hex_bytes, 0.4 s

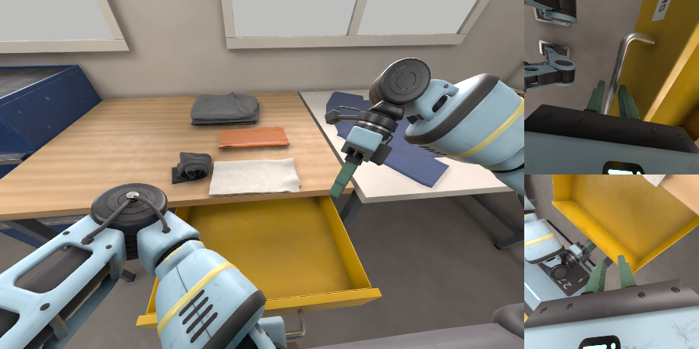R 157 283 232, -37 82 -44, 52 57 63, 23. L 11 488 8, -4 96 29, -8 -29 95, 25. Base. Head -6 46. Camera 1209, 0 72 70, 100 0 0

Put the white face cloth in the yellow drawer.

89B8987A46ED76163FB5785691E4B7AED806815C49800800800800800
